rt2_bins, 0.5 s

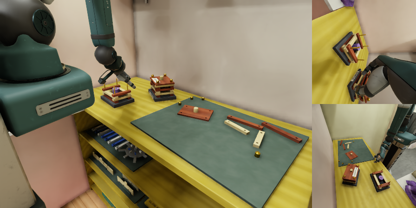R 496 140 138, 55 -31 -78, 51 86 2, 23, tips 15 21 125, 15 73 125, 6 43 74. Base. Camera -106 -461 424, 72 55 -42, 60 -80 -1

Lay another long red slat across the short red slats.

0 158 43 114 139 141 67 193 128 128 128 128 128 128 128 128 128 128 128 128
